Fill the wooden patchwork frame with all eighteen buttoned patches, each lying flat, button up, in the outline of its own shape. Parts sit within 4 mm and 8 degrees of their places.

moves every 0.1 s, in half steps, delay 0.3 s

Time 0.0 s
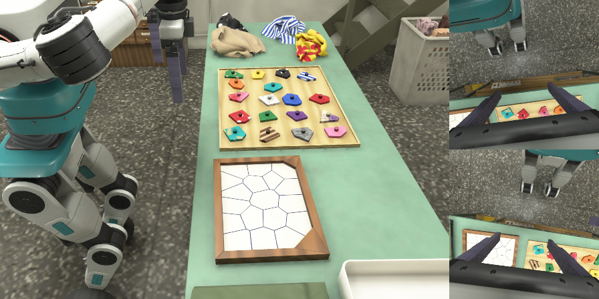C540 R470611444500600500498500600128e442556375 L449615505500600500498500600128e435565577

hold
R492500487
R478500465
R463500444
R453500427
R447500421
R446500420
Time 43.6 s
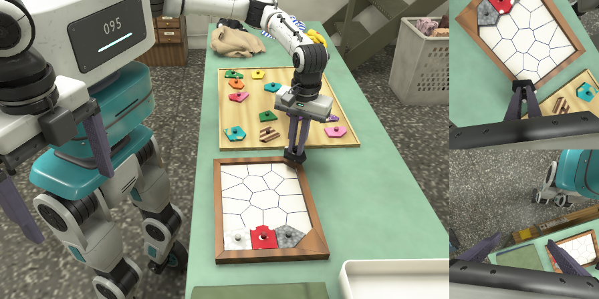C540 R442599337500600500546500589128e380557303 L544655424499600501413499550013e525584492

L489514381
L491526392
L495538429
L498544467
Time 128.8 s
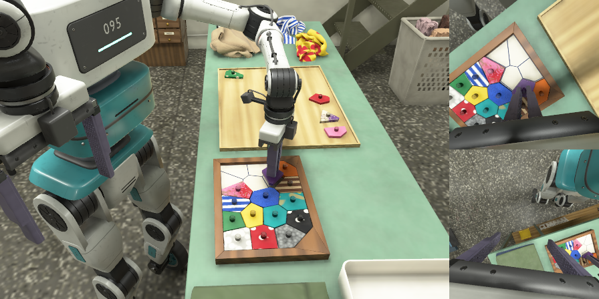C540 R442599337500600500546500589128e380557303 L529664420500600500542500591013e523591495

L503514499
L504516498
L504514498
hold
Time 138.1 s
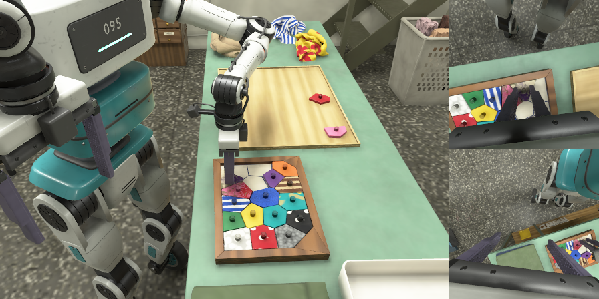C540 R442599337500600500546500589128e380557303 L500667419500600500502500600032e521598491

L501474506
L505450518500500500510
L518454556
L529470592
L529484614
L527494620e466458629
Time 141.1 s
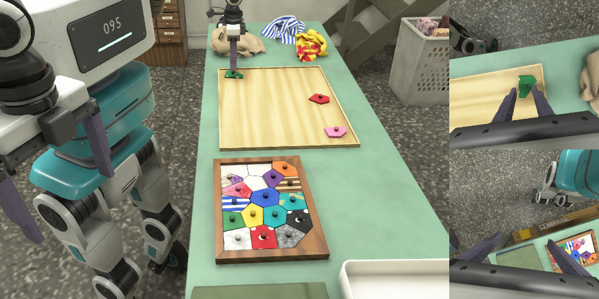C540 R442599337500600500546500589128e380557303 L506662572500600499500501600042e446550561

L502516501
L502530501500498500488
L503532499
L500524500500500500500
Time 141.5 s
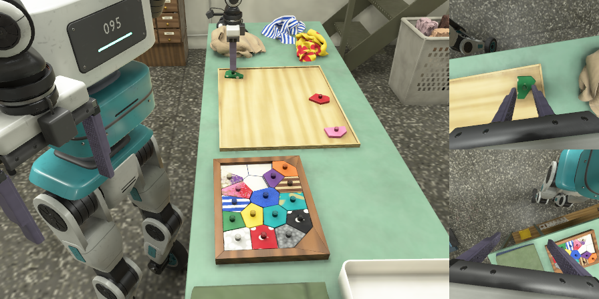C540 R442599337500600500546500589128e380557303 L506664572500600500500500600042e447550561

L500514500
hold
hold
L500498500500500500470
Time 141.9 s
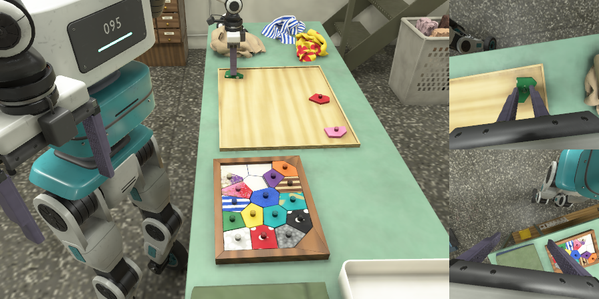C540 R442599337500600500546500589128e380557303 L506668572500600500500500600030e449552562

hold
L500500500
hold
hold
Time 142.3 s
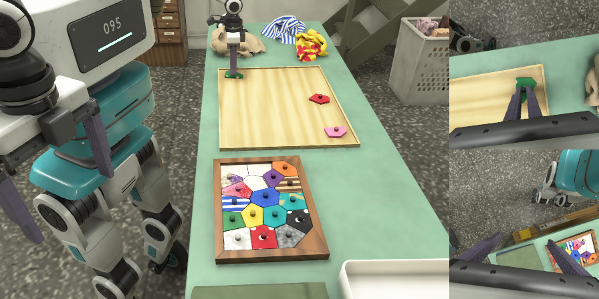C540 R442599337500600500546500589128e380557303 L506668572500600500500500600013e449552562

hold
L501470496500502500500
L503442485500508500500e469482496
L509436448500530500500
L517448408500556500500
L518470384502570501500
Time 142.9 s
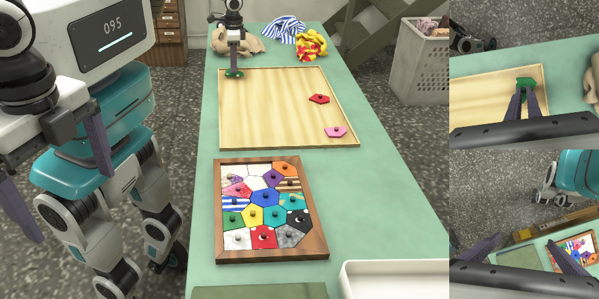C540 R442599337500600500546500589128e380557303 L507660569500600500505500600013e446550561

L518490374499574502500
L514498369497576501500e539514503
L512500368497578501500e548522504
L510500369500578500500e562526501
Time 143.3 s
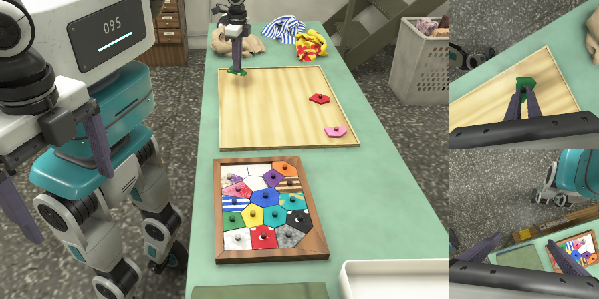C540 R442599337500600500546500589128e380557303 L511655544500600501555499583013e448547561

L508502370500576500500e574532497
L504502370497576501500e583542491
L502500369497576501500e593550484
L500500369500576500500e606558473
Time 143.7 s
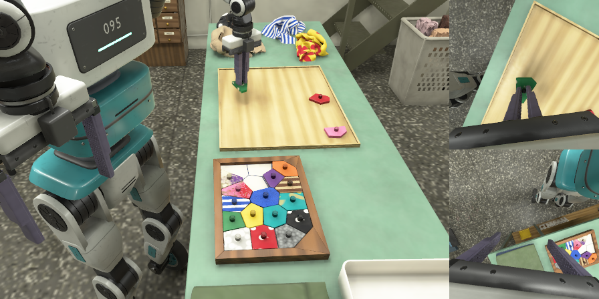C540 R442599337500600500546500589128e380557303 L513655519500600501589499545013e461553561

L497500370500576500500e609568461
L495500368497576501500
L492500369497578501500
L490500370498578499500
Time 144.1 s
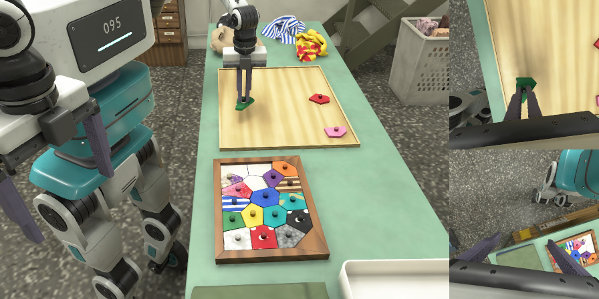C540 R442599337500600500546500589128e380557303 L513655490500600501599500488013e484565555

L485500369500576500500
L482500369500576500500
L480502370498576499500
L478514376497574501500e556534371
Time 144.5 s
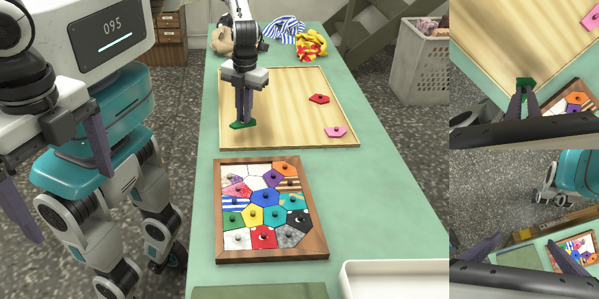C540 R442599337500600500546500589128e380557303 L511655461500600500575500434013e507581536

L478524386497568501500
L484538421498546499500
L491544460498522499500
L496530488497508501500
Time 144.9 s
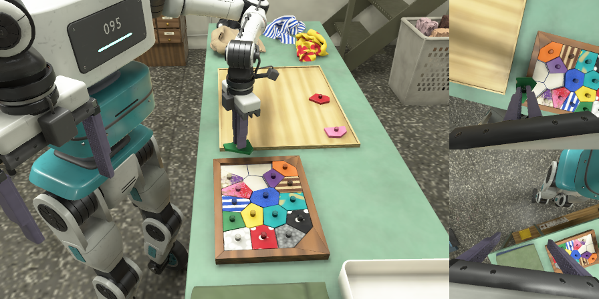C540 R442599337500600500546500589128e380557303 L506657434500600501529501404013e520590508

L498510499
hold
hold
hold
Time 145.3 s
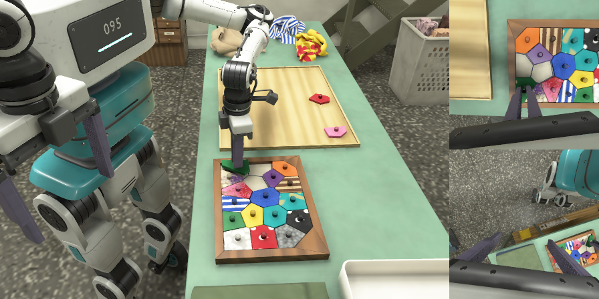C540 R442599337500600500546500589128e380557303 L505663429500600500519500402013e521593503

L499502502
L499506502500498500500
L497508501
L500510500
L497512501
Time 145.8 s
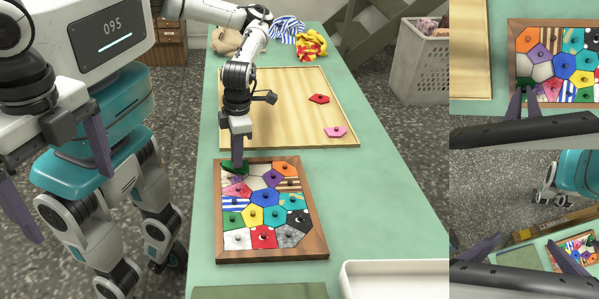C540 R442599337500600500546500589128e380557303 L505664429500600500520500402013e521593503

L494512501
L496508499
hold
hold
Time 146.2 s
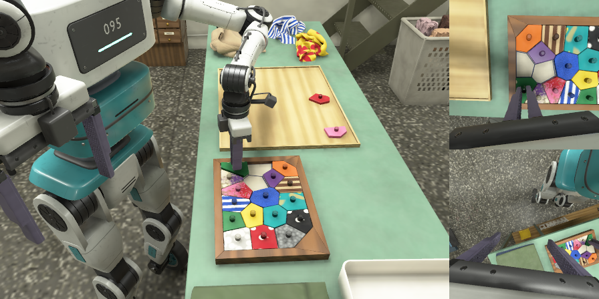C540 R442599337500600500546500589128e380557303 L504667430500600500520500402013e520595503

L499502502500500500519
hold
hold
L500500500
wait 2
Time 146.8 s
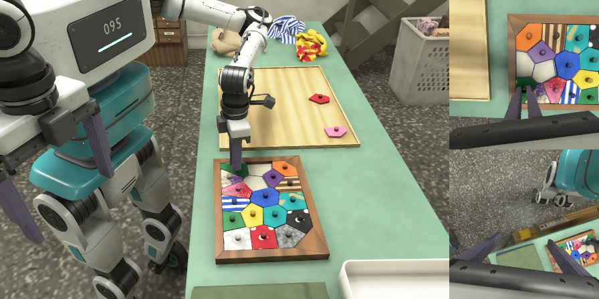C540 R442599337500600500546500589128e380557303 L504667430500600500520500402029e520595503

hold
L508472503
L519448511502498501510
L550452527502496501500
L578470541500494500500
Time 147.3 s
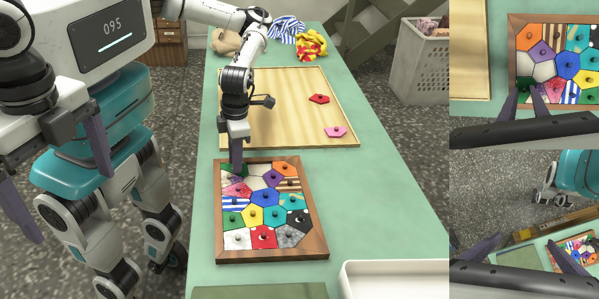C540 R442599337500600500546500589128e380557303 L505663430500600500520499402032e520594503

L594486550500492500500
L598496552500492500500
L598500552500492500500
L599500550500490500500
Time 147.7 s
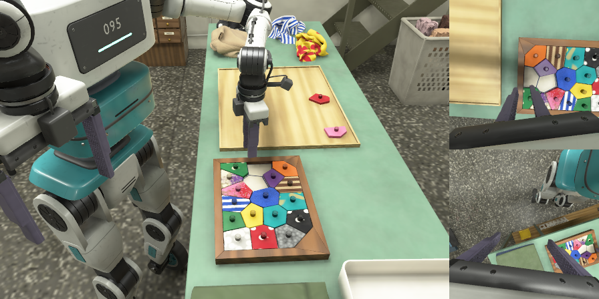C540 R442599337500600500546500589128e380557303 L522657439500600500525500403042e519587513

L599500550501490498500
L599500550501492498500
L597498549501492498500e499484509
L596500551498492499500
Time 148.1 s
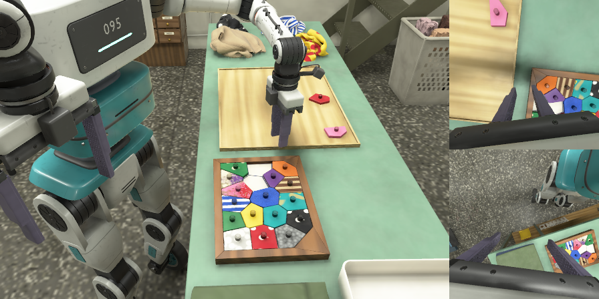C540 R442599337500600500546500589128e380557303 L541657449499600500531500405042e517584520

L598500552499492497500
L598502552501492498500
L599502550501492498500
L594508547501492498500
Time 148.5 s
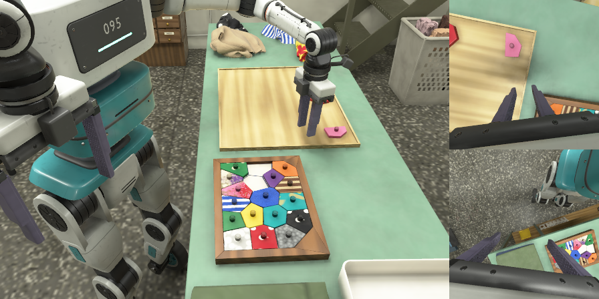C540 R442599337500600500546500589128e380557303 L565657462499600500537500407042e517582520

L576518537501492498500
L552526526
L527520514
hold
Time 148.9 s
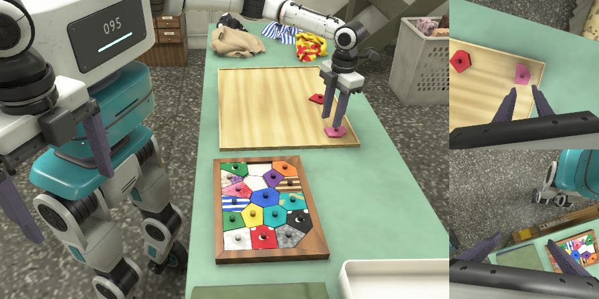C540 R442599337500600500546500589128e380557303 L582659471499600500542500409042e521583513

hold
L501500498
hold
hold
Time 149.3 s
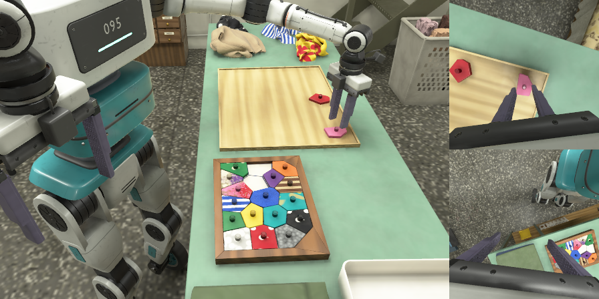C540 R442599337500600500546500589128e380557303 L585662473500600500542500409042e521584510

L500516500
L500530500498498499488
L500534500
L500526500500500500500
L500514500
